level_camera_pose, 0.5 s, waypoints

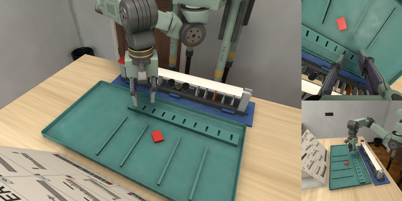R -30 381 438, 0 100 1, -100 0 -6, 39. Base. Camera 468, -2 67 74, 100 2 0
R492595359500600501400500494039 B500500500

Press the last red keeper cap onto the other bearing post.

R501606337500600500404500472042
